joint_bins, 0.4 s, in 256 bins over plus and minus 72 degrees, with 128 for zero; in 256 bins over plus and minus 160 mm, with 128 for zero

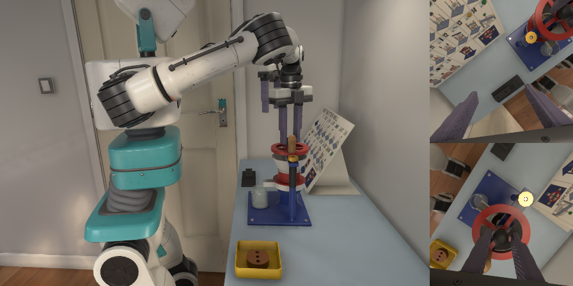R joints 110 4 -106 73 -66 83 140, 486 18 246, 0 0 -100, 97 25 0, 37. L joints 113 43 -97 89 107 -99 5, 487 239 318, 0 0 -100, -66 -75 0, 90. Torso joints 368. Base. Camera 186 -839 495, 6 96 -27, 99 -8 -6

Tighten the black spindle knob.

123 130 136 129 120 133 51 74 128 128 128 128 128 128 128 180 128 128 128 128
